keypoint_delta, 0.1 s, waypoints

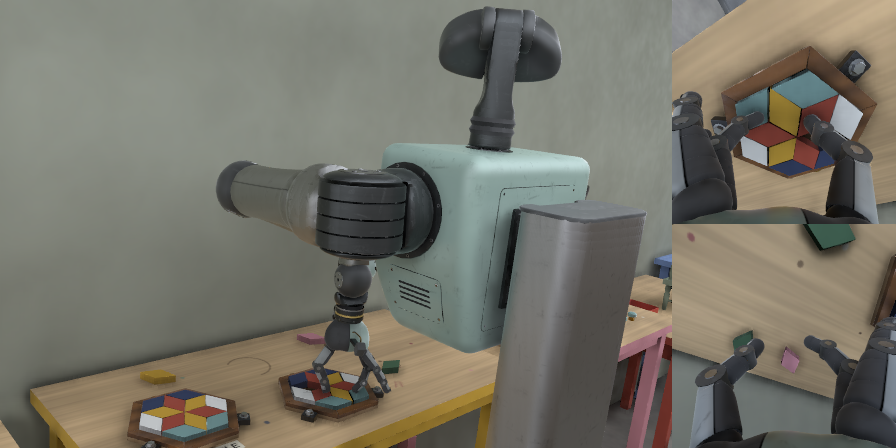R 103 537 1560, 0 100 0, -31 0 -95, 46, tips 0 -33 145, 23 100 131, 0 31 147, -23 101 131. L 69 604 1263, 0 100 -1, -98 0 -21, 46, tips 0 33 145, 23 -92 137, 0 -31 147, -23 -93 137. Base. Camera 646, 2 20 98, 100 -10 0

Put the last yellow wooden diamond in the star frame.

R501500499499500506497500498i500503497m500499500r500502498 L498486500496501500505501501t500501500i500492494m500500500r500491493 B500501500
